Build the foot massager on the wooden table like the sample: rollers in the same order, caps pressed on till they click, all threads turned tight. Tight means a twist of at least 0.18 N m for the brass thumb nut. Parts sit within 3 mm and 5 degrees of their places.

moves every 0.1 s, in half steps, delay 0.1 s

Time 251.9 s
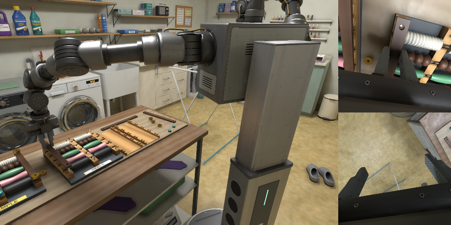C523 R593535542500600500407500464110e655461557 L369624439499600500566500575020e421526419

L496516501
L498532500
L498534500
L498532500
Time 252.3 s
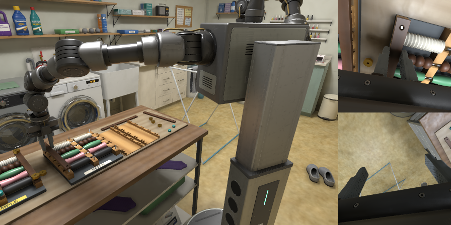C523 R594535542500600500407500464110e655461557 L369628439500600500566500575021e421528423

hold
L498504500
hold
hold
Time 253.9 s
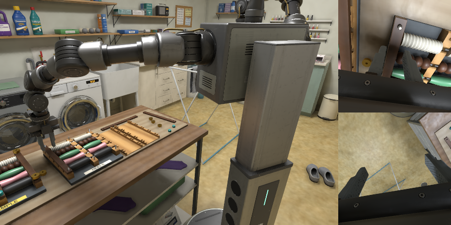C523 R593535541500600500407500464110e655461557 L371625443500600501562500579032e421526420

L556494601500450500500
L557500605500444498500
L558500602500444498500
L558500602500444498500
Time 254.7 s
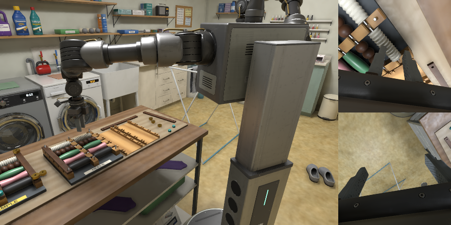C523 R593535542500600500407500464110e655461557 L391623481499600500498500600032e419527434

L556500603502442500500e503508575
L558500600502444498500
L555500599500444498500
L555508597500446500500
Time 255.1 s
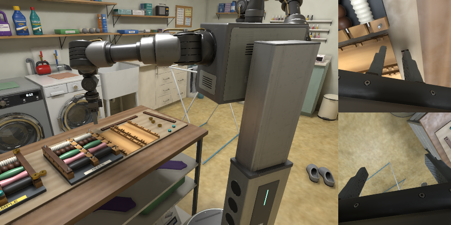C523 R593535542500600500407500464110e655461557 L404623504500600500456500590032e420530453

L549516590500450500500
L536528564500460500500
L520534539500470500500
L507524513500482500500
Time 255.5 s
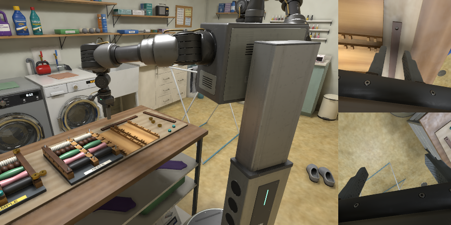C523 R594535542500600500407500464110e655461557 L412627520500600500430500572032e424534466

hold
L500500500
hold
hold
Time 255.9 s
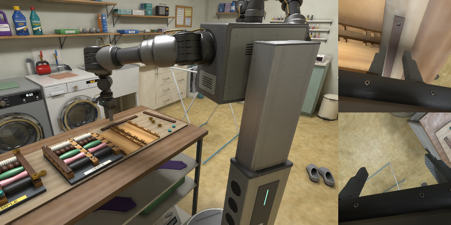C523 R593535542500600500407500464110e655461557 L413630521500600500427500568032e425535467

L502506500500498500500
L504518499500496500500
L504544499500496500500
L502562500
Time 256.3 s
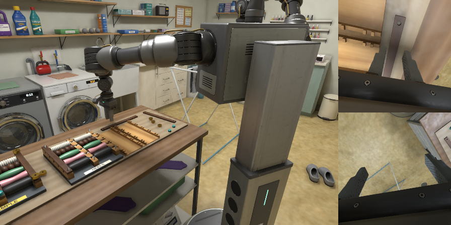C523 R593535542500600500407500464110e655461557 L413631521500600500426500567032e425536467

L500554500
L500528500
L500506500
L500500498
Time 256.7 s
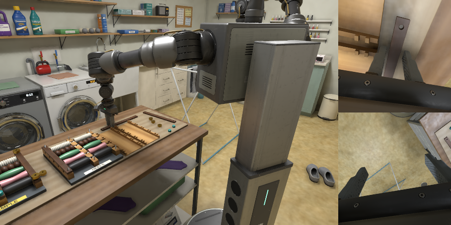C523 R593535542500600500407500464110e655461557 L414641521500600500425500566032e427542470

hold
L500500500500500500468
hold
hold
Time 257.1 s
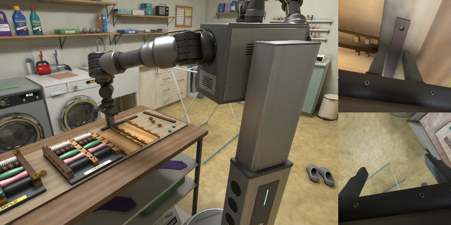C523 R593535542500600500407500464110e655461557 L414641521500600500425500566029e427542470

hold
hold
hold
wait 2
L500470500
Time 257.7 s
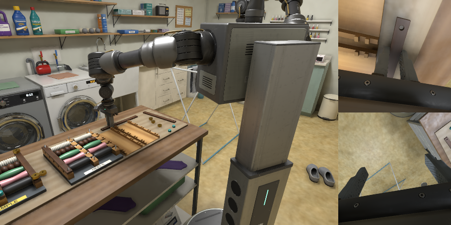C523 R593535542500600500407500464110e655461557 L414641521500600500425500566020e427542470

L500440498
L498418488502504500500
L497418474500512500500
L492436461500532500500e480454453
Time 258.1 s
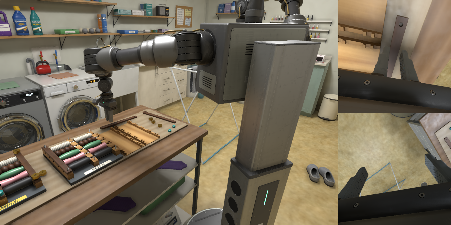C523 R593535542500600500407500464110e655461557 L413627519500600501427499569011e423534464

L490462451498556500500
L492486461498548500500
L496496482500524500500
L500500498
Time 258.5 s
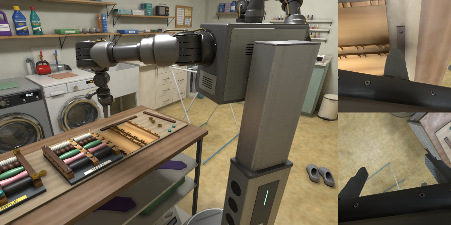C523 R593535542500600500407500464110e655461557 L411622512499600500449499586000e421530457

hold
L501500504500498500532
L505510525500484500500
L507520545500468500500
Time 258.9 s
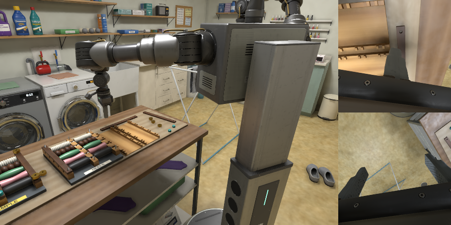C523 R593535542500600500407500464110e655461557 L412623513499600501446499584000e421530458

L510534547500458500500
L507540533500456500500
L503530516500470500500
L501512504500486500500
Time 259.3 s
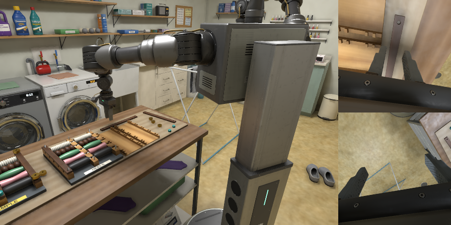C523 R593535542500600500407500464110e655461557 L413630521500600500426500567032e424535466

hold
hold
hold
hold
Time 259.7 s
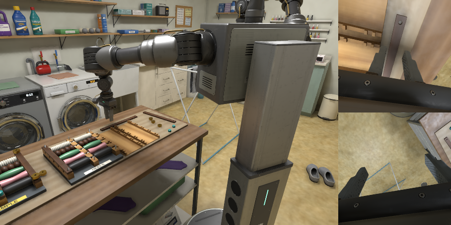C523 R593535542500600500407500464110e655461557 L413630520499600500425500566032e424535466

L500518500
L498538498500502500500
L499552496
L500550500
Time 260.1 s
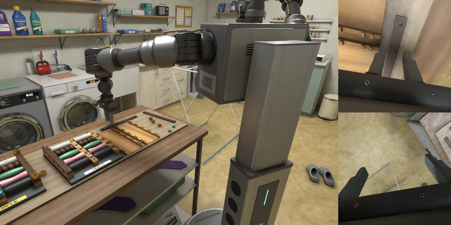C523 R593535542500600500407500464110e655461557 L413634520500600500425500566032e425537467

L500536500
L500518502
hold
hold
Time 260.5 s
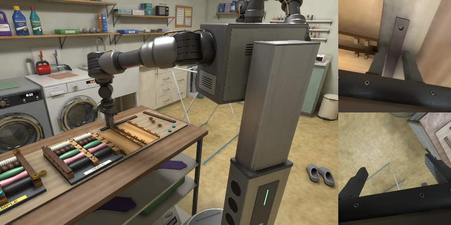C523 R593535542500600500407500464110e655461557 L413641520500600500425500567032e427542469

hold
L500500500500500500468
hold
hold
hold
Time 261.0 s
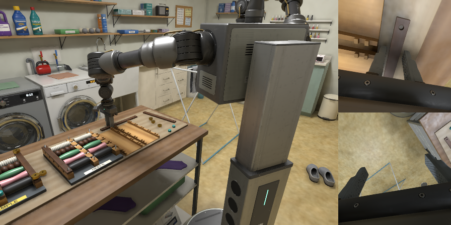C523 R593535542500600500407500464110e655461557 L413641520500600500425500567021e427542469

hold
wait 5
L500498498
hold
hold
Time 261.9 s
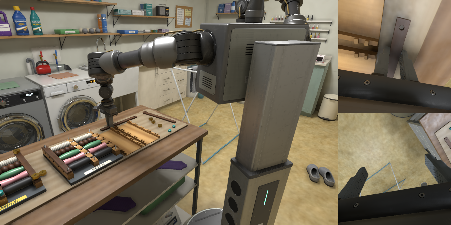C523 R593535542500600500407500464110e655461557 L413641520499600500425500567020e426542469

hold
L500470500
L500440498
L498418488502504500500
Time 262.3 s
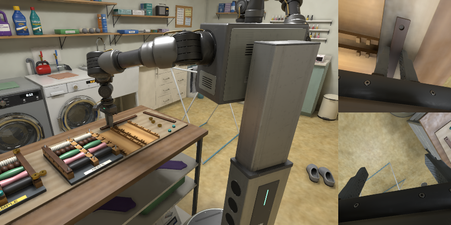C523 R593535542500600500407500464110e655461557 L413635520499600500425499567020e425539467

L497418474500512500500
L492436461500532500500
L490462451498556500500e484466454
L489484445498568498500e488474451
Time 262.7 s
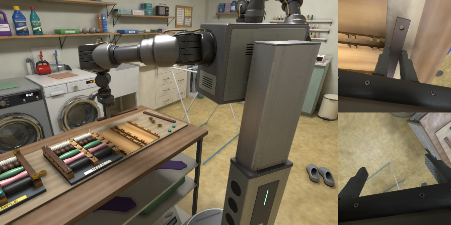C523 R594535542500600500407500464110e655461557 L411623513499600500441499581020e422531458

L489490445500572498500
L488494443500570500500
L488498441500572500500
L488498441500572500500
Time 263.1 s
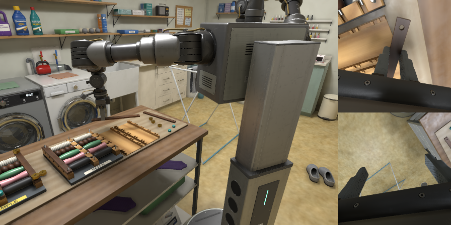C523 R593535542500600500407500464110e655461557 L409621502499600500487500599020e420528447

L488500441500570500500
L488500443500570500500
L488502443500572500500
L488502443500572500500
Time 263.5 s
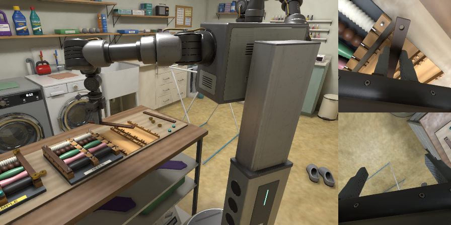C523 R593535542500600500407500464110e655461557 L407621491500600501535500594020e419526437

L488506443500568500500
L489510449500548500500
L491516459500528500500
L495512477
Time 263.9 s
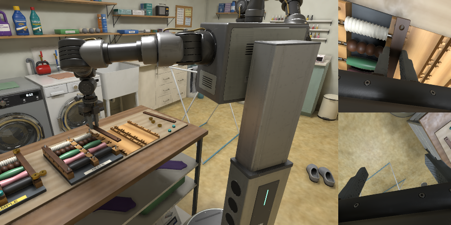C523 R593535542500600500407500464110e655461557 L404623480500600501565500576020e420526428

hold
L500500500
hold
hold
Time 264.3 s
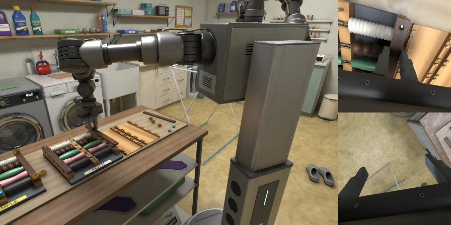C523 R593535542500600500407500464110e655461557 L404624479500600501566500575020e420526427

L502502502
L502510502
L502524502
L500536502
L500530502
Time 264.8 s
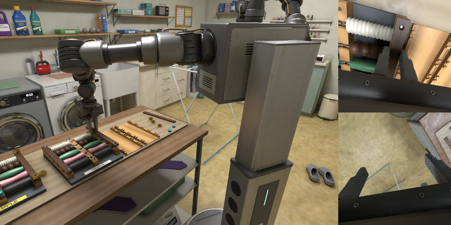C523 R593535542500600500407500464110e655461557 L404627480500600501566500575020e420528429

L500518500
hold
hold
hold
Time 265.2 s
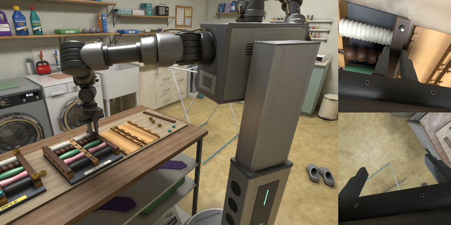C523 R593535542500600500407500464110e655461557 L404631480500600501566500575020e420528430

hold
L500500500500500500510
L500500500500500500508
hold
hold
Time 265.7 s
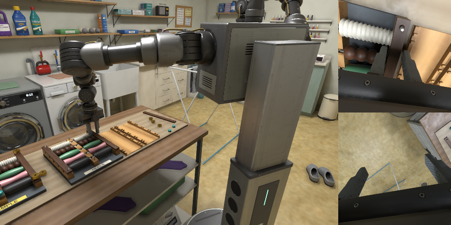C523 R593535542500600500407500464110e655461557 L404631480500600501566500575030e420528430

hold
hold
hold
hold
L500478500
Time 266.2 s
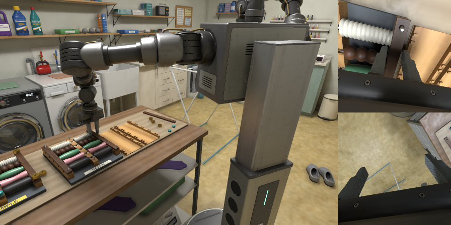C523 R593535542500600500407500464110e655461557 L404631480500600501566500575028e420528430

L505458505500500500504
L525458532e495484517
L550474561498498500500
L565486587
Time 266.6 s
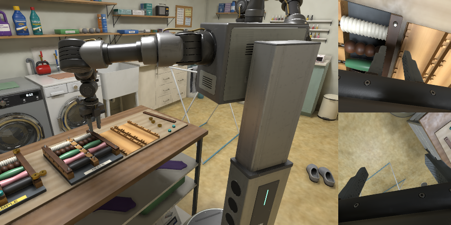C523 R593535541500600500407500464110e655461557 L409624485500600501566500575032e419526433

L571494596498496500500
L573500597
L573500595500496500500
L572500591
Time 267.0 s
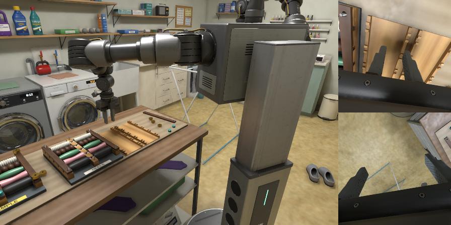C523 R593535542500600500407500464110e655461557 L421623502499600500564501577032e419527446

L573500595502498498500
L573500595500496498500e525506601
L573500597500496500500e532500606
L571498596e539506600
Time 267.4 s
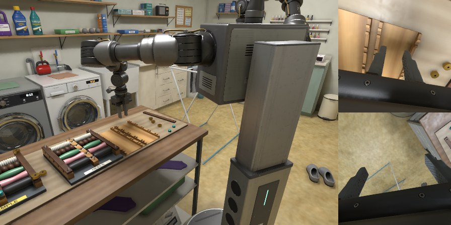C523 R593535542500600500407500463110e655461557 L436623521500600500562500578032e423529465

L573498593502498500500e542508593
L573500593500496500500
L573502593500496500500
L571496597
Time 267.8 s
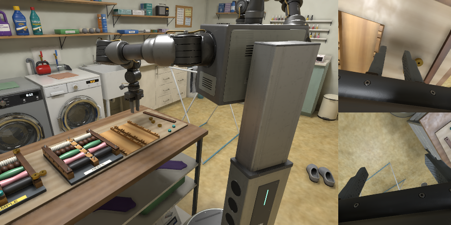C523 R593535542500600500407500463110e655461557 L450623540500600500561500580032e432531485

L571502594500498500500
L570508592500496500500
L564516583
L547528560
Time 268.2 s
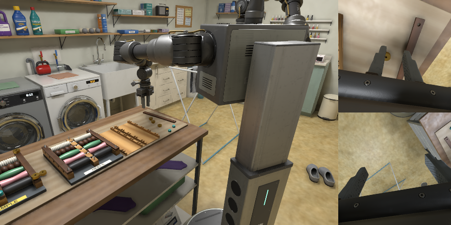C523 R593535542500600500407500464110e655461556 L465625561500600499559501581032e450533507

L528534535
L509526512502498502500
hold
L500500500502500500500
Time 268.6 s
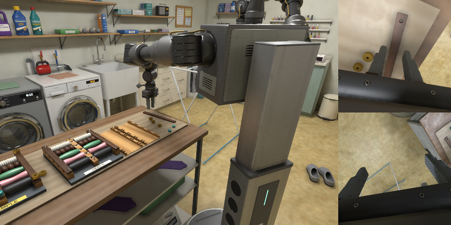C523 R593535542500600500407500464110e655461556 L469630565499600500558500581032e455537511

hold
hold
L498508502
L497520505500498500500
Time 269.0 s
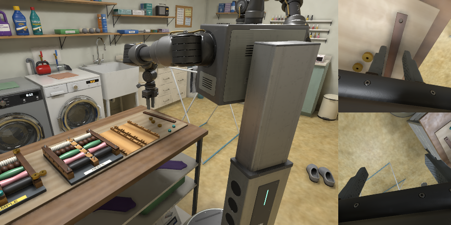C523 R594535542500600500407500464110e655461556 L469630566500600500558500581032e455537511

L497544505
L498562502
L500552500
L500528500
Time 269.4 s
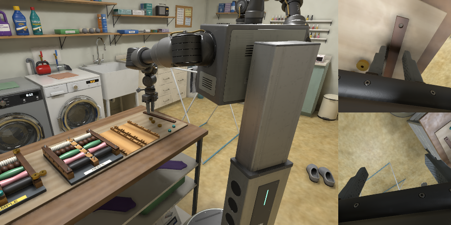C523 R593535542500600500407500464110e655461556 L469640566500600500558500582032e459543513

hold
L500502498
hold
L500500500500500500468
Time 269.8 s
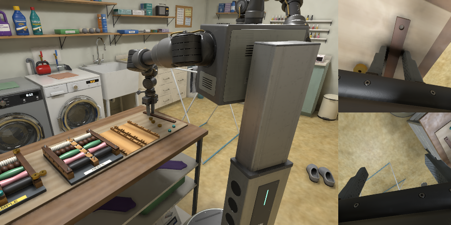C523 R593535542500600500407500464110e655461556 L469641566500600500558500582032e459544513

hold
hold
hold
hold
hold
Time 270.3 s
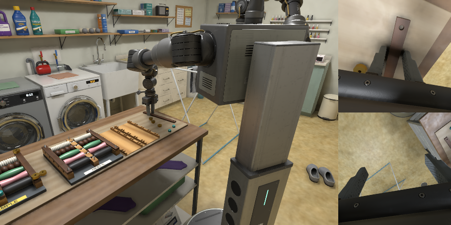C523 R593535542500600500407500464110e655461556 L469641566500600500558500582026e459544513

hold
hold
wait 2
L500470500
L498440498
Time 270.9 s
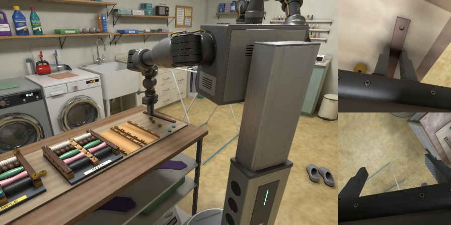C523 R593535542500600500407500464110e655461556 L469641566500600500558500582020e459544513

L492414489
L482416473e457432478
L460432447e438430458
L441458424498502498500e427454435
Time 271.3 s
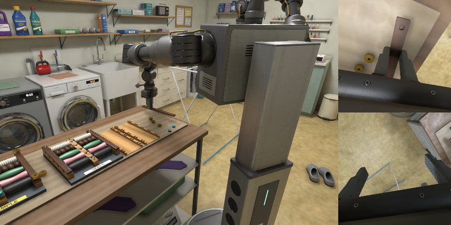C523 R593535542500600500407500464110e655461557 L466625563499600501558500582020e450530508

L430484408498504498500e421480416
L427494407
L429500406500504500500
L430500408
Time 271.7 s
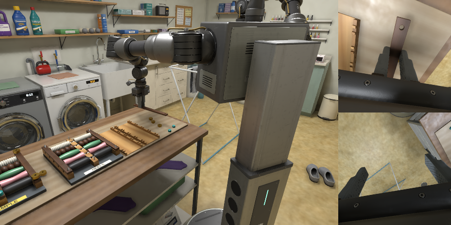C523 R593535542500600500407500464110e655460557 L453621545500600500559500581020e435527490

L429498406
L429500406500502500500
L430500408500504500500
L428500409
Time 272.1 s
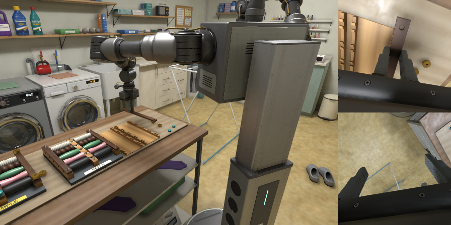C523 R594535542500600500407500464110e655460557 L439621527500600501561500579020e425526471

L428500409498502500500
L427500407498502500500
L432498408
L429498406500502500500
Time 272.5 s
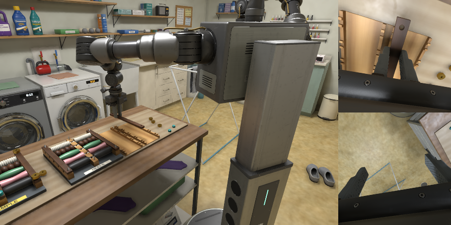C523 R593535542500600500407500464110e655460557 L424621508500600500562500578020e420525452

L430500408500504500500
L428500409
L430500408500502500500
L430500408500502500500
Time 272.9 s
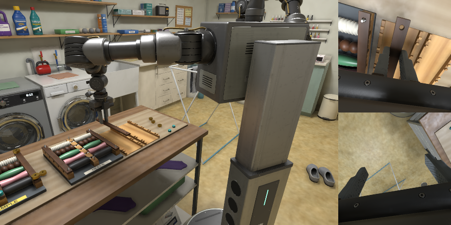C523 R593535542500600500407500464110e655460557 L410621490500600500564500577020e419524435

L429500406
L430500408500502500500
L430502410500504500500
L436506417
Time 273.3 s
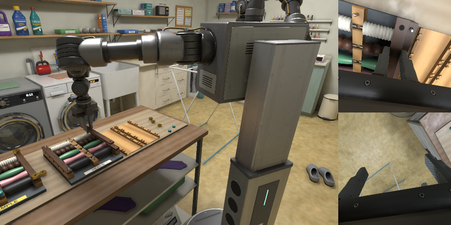C523 R593535542500600500407500464110e655460557 L396621472500600501565499576020e420524422

L450512435
L467516458498500502500
L483512479
hold
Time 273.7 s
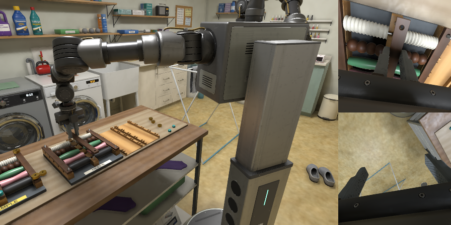C523 R593535542500600500407500464110e655460557 L387624460500600500566500575020e421524419

hold
hold
hold
L498504502
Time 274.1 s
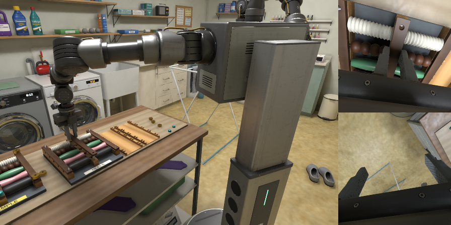C523 R593535542500600500407500464110e655460557 L387624459499600500566500575020e421524419

L497512505
L498526502
L500536502
L500532500
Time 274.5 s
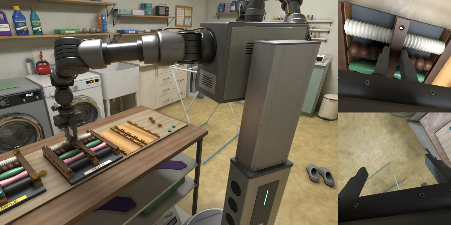C523 R593535542500600500407500464110e655460557 L386627460499600500566500575021e421525420

L500528500
hold
hold
hold
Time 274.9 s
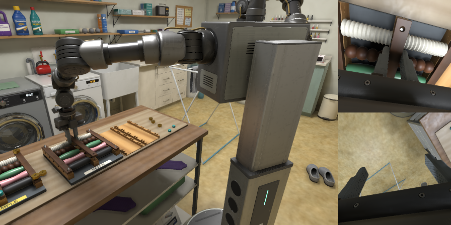C523 R594535542500600500407500464110e655460557 L386629460499600500566500575020e421526422

hold
L500500498
L500486498
L498472500
L500466502
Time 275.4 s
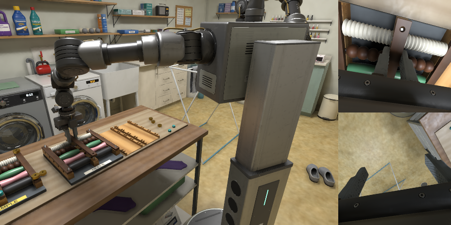C523 R593535542500600500407500464110e655460557 L386627460499600500566500575020e421525420

L504474499
hold
hold
hold
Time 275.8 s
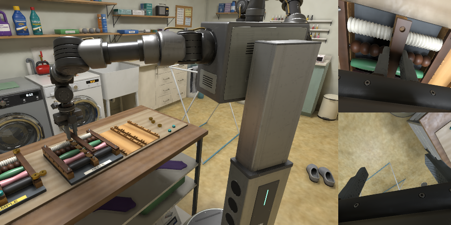C523 R594535542500600500407500464110e655460557 L387624460499600500566500575020e421525419

hold
hold
L502508500502500502500
L502518500
